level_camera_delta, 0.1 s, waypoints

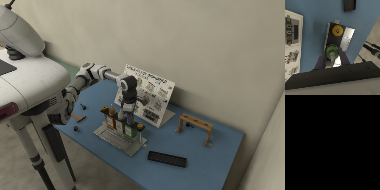R -72 694 804, -1 100 0, -17 0 -99, 37. Base. Camera 852, -1 56 83, 100 1 0

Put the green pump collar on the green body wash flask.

R500500500500529500510 B500500500
